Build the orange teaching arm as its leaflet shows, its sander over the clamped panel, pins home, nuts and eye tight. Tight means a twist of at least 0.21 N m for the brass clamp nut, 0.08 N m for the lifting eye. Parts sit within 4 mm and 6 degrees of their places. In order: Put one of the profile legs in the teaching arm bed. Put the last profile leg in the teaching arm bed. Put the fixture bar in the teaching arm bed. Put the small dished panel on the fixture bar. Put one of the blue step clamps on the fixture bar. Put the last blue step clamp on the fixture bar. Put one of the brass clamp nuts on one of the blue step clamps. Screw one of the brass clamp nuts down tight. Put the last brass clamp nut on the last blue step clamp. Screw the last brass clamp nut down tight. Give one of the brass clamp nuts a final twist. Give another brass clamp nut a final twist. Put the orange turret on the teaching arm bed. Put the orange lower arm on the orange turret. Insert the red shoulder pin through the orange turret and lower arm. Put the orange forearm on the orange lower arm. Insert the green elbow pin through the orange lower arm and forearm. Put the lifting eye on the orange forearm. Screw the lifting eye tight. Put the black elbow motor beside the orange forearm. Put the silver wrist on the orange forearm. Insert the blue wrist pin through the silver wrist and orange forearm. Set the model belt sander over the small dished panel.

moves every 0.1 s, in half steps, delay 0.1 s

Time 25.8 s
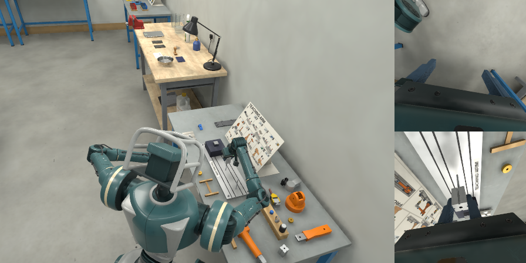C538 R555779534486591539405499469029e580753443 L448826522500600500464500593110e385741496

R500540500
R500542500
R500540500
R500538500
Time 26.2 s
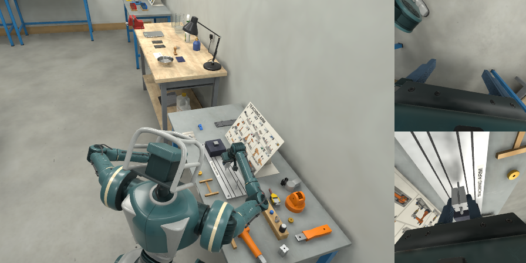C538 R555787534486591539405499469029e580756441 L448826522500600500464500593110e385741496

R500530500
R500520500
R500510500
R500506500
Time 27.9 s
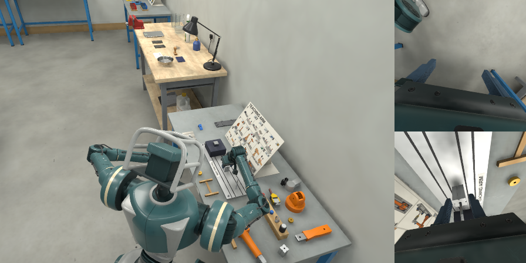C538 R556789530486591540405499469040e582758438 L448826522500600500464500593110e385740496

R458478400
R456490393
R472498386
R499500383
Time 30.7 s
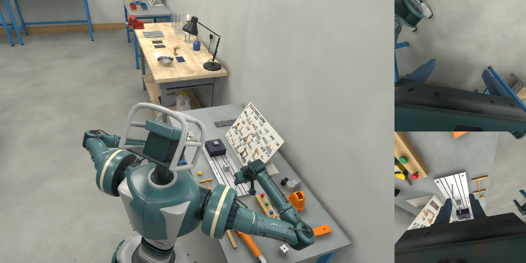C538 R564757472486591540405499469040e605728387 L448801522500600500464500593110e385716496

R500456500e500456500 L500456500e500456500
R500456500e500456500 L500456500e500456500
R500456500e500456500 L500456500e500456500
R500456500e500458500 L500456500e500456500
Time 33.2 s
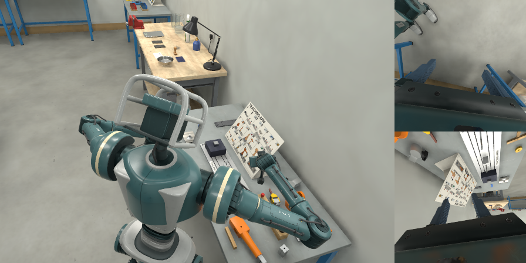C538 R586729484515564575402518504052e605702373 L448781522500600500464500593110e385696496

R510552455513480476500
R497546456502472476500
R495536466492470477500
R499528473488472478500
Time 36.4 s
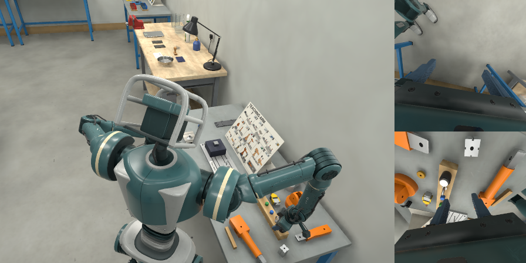C538 R604774426486594531434515426052e603648401 L448781522500600500464500593110e385696496

R524532453469514485500e499516531
R523534451472522485500e508524500
R521538453476526489500e513532482
R520542454480526494500e519540477
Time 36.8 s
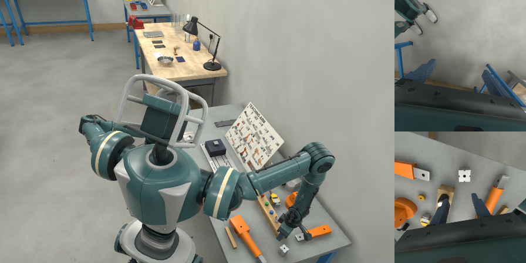C538 R609781416498599510429505430052e603651407 L448781522500600500464500593110e385696496

R514540465487522498500e519540474
R506534478491516503500e520538454
R503520489e512522461
Re505510479
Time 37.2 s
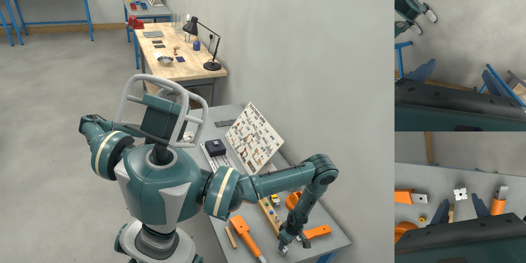C538 R612789409501600500419500441052e607659401 L448781522500600500464500593110e385695496

R500500503500500500500
R500500503
hold
hold
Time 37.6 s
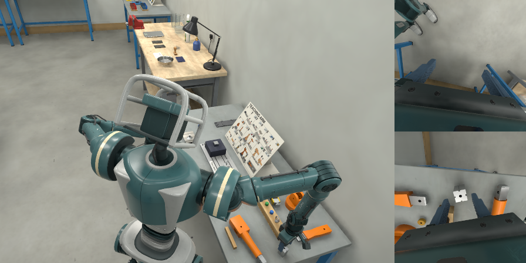C538 R612790409500600499419500442052e608660398 L448781522500600500464500593110e385696496

hold
R500512497500502500500
R502524496e506522497
R502532496503502500500e509534483
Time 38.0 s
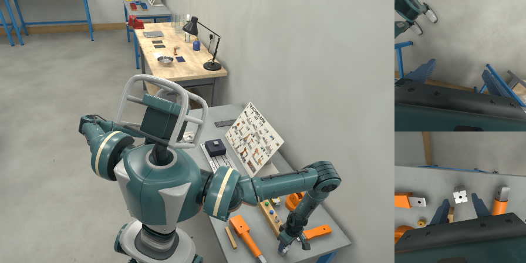C538 R612792408500600499418500442052e608661398 L448781522500600500464500593110e385696496

R501534499e509536466
R499530499e508538459
R501520501e506528456
Re502514473
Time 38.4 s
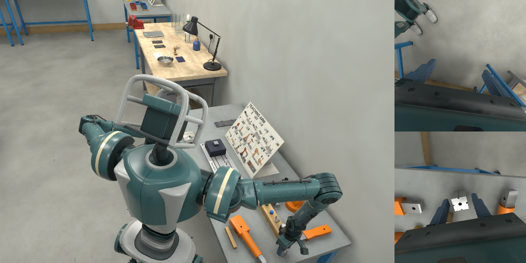C538 R612798408500600500418500443052e610670390 L448781522500600500464500593110e385696496

hold
R500500500
hold
hold
R500500500500500500460
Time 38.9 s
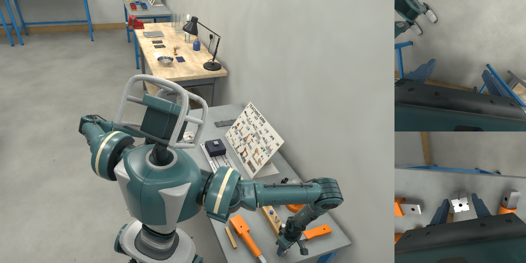C538 R612799408500600500418500443052e610671389 L448781522500600500464500593110e385696496

R500500500500500500460
R500500500500500500460
R500500500500500500462
hold
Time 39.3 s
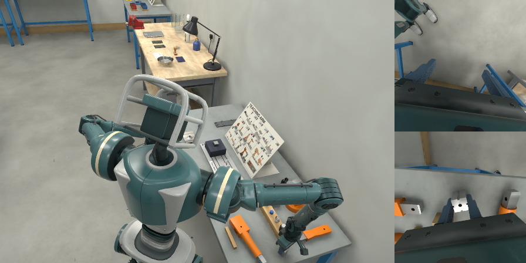C538 R612799408500600500418500443030e610671389 L448781522500600500464500593110e385696496

hold
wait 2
R501486499e499496479
R501470499e497482462
R499448501
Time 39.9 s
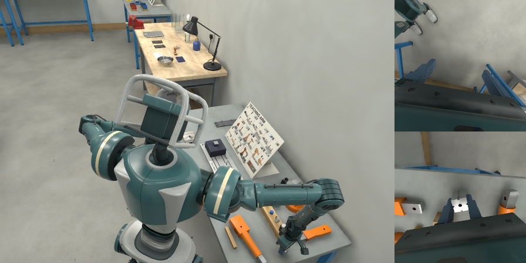C538 R612796408500600500418500443030e610669385 L448781522500600500464500593110e385696496

R497428500
R500412500
R499404499
R499402499
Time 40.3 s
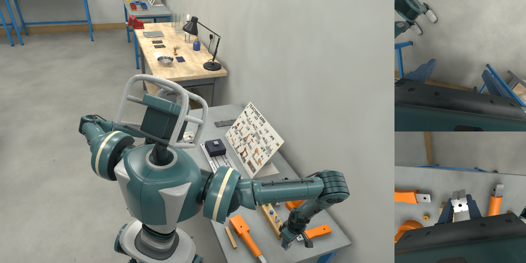C538 R612781408500600501418501443030e607657384 L448781522500600500464500593110e385696496

R499404499
R500410500
R499422499
R500442500
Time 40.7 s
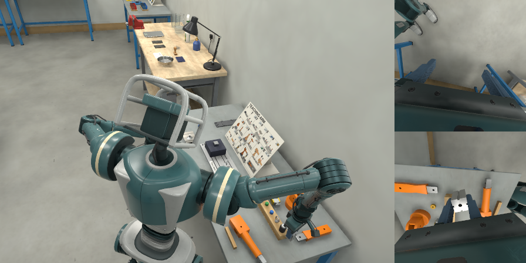C538 R612762408500600501418501443030e599640379 L448781522500600500464500593110e385696496

R500464500
R500482500
hold
hold
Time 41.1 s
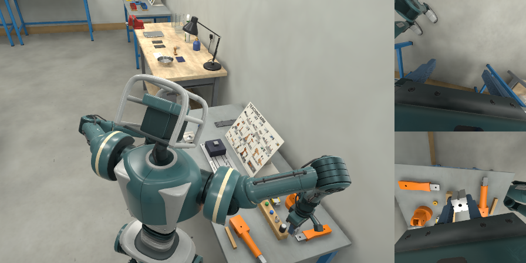C538 R612755408500600501418500443030e595634375 L448781522500600500464500593110e385696496

hold
R502502490501508501500
R502502479501516501500
R501502472503522503500
R499500470501524504500
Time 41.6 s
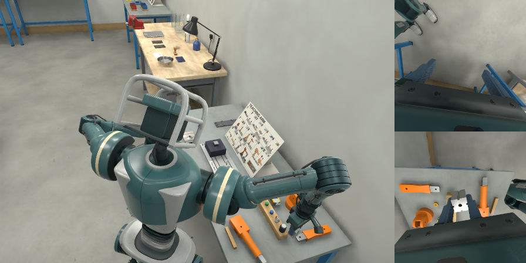C538 R612755406499600501415500447030e594634374 L448781522500600500464500593110e385696496

R500502467504528504500
R500504462504534504500
R497506462505536506500
R495506463507536504500
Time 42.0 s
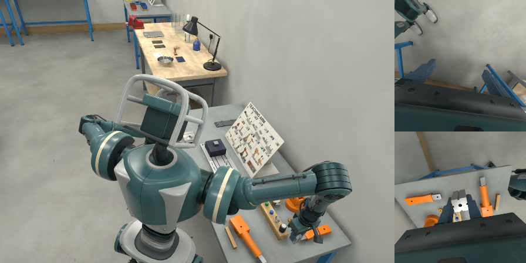C538 R612756399497600504406499466030e593634369 L448781522500600500464500593110e385696496

R495506466508538503500
R497506467508538503500
R498506472508536503500
R498508474508536503500
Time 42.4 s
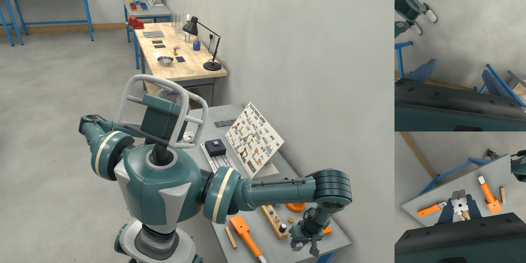C538 R611757391496599511400497493030e591634362 L448781522500600500464500593110e385696496

R498508477510536502500
R498508480510536502500
R500510483508536500500
R502510484510536499500
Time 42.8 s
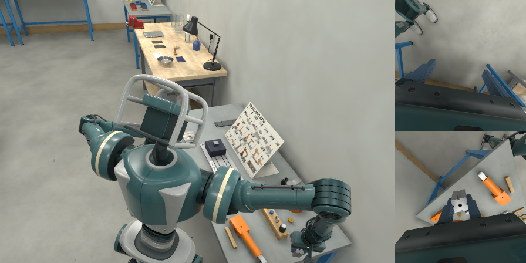C538 R611759386499598518402495518030e589636356 L448781522500600500464500593110e385696496

R503510489511536498500
R505510490511538498500
R507512493510536496500
R513510496511536495500
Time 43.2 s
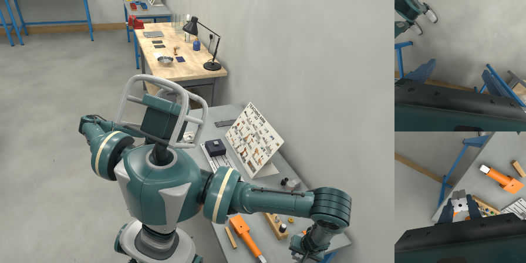C538 R612761384506597525410494543030e587638351 L448781522500600500464500593110e385696496

R517510500512536492500
R520510506512536489500
R524510513510534488500
R531508521510532485500
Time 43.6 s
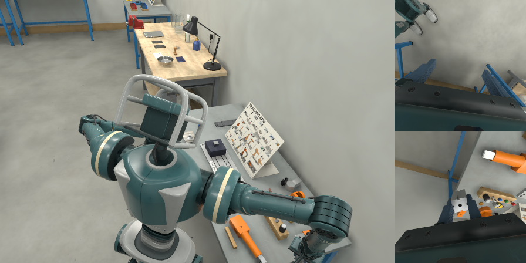C538 R615763384519594530424494565030e587642347 L448781522500600500464500593110e385696496

R536506529509530480500e526518522
R538506541509528478500
R539504559505526473500
R536504573501522472500
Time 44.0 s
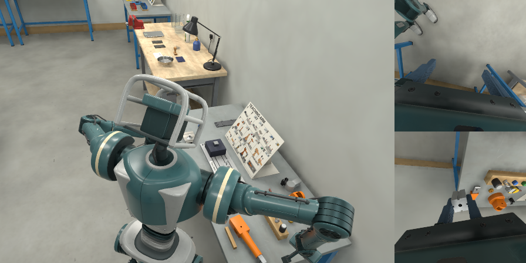C538 R622765390537588530440498580030e592646350 L448781522500600500464500593110e385696496

R524506584495518474500
R513506595492512477500
R496504600486506483500
R483500601483502491500
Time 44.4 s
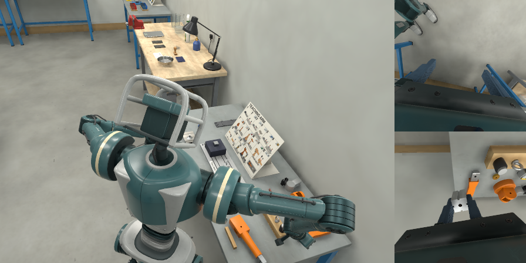C538 R628767407557580521452511587030e601657359 L448781522500600500464500593110e385696496

R473498600482496501500
R466496598483490508500
R458496595483484514500
R455496589481480518500
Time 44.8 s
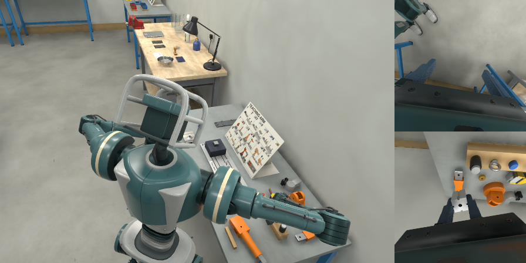C538 R622767427557582512450522584030e606677362 L448781522500600500464500593110e385696496

R454498585482478522500
R452500578485474522500
R453500572487472521500
R453500567487470521500
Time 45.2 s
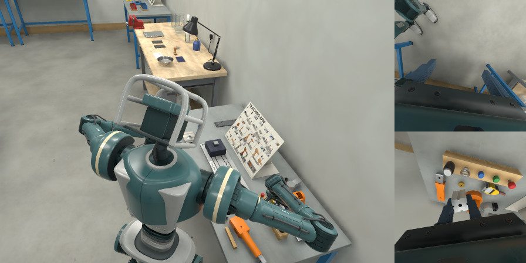C538 R612766445542590509434523572030e606697369 L448781522500600500464500593110e385696496

R451502565489470521500e494546558
R450502564491470520500e494538561
R450500561492468518500
R449500559491468517500
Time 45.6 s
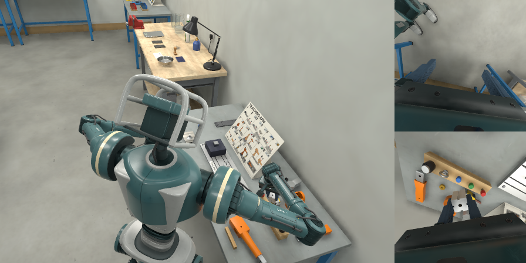C538 R602767459525596508418517554030e604708381 L448781522500600500464500593110e385696496

R447500558491466517500
R446498559492466515500
R447494558495466513500
R447494558494464511500
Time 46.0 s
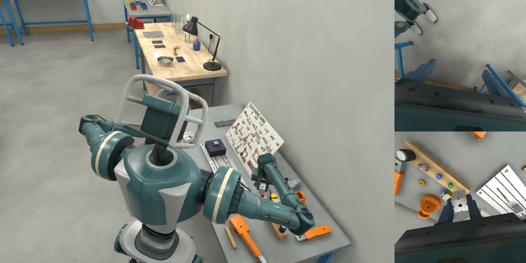C538 R591767471511599507405509531030e602714394 L448781522500600500464500593110e385696496

R447494555494464508500
R449492554494464508500
R450490549496464507500
R452488548496462504500
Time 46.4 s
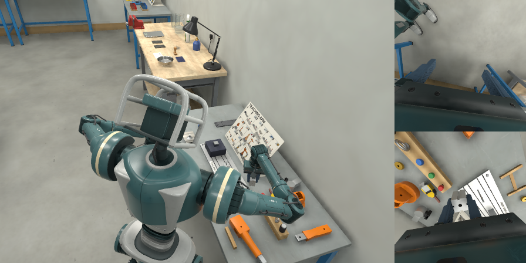C538 R580765483503600504400502505030e597717408 L448781522500600500464500593110e385696496

R458490543496462501500
R463492540497464500500
R468502536497472500500
R469512532499480499500
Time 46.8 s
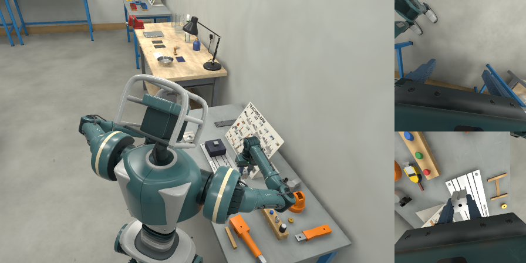C538 R571763492500600501402500478030e593717420 L448781522500600500464500593110e385696496

R481524521
R493530510
R500522500
hold
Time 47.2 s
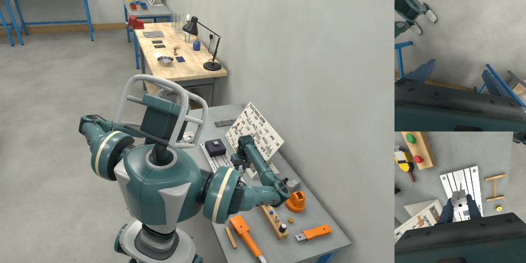C538 R567768497500600500405500470030e589719425 L448781522500600500464500593110e385696496

R500500500500500500500
hold
hold
R500498500
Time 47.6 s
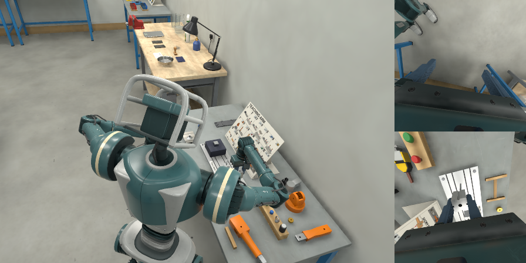C538 R567769497500600500405500470030e589719425 L448781522500600500464500593110e385696496

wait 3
R500502500
R499504501497498500500
R499508501
R499508501
R500510500
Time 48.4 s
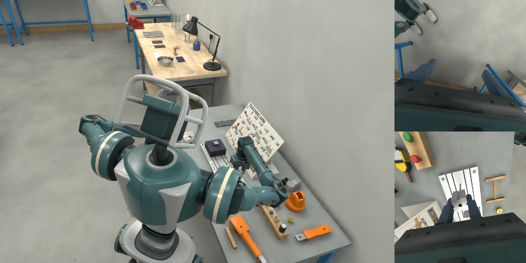C538 R567770497500600499405500469030e588719426 L448781522500600500464500593110e385696496

R501508499
R501508499
R500510500
R499510499
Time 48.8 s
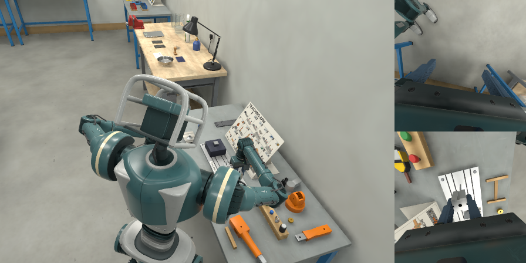C538 R567772497500600499405500469030e588720425 L448781522500600500464500593110e385696496

R499510499
R500506500
hold
hold
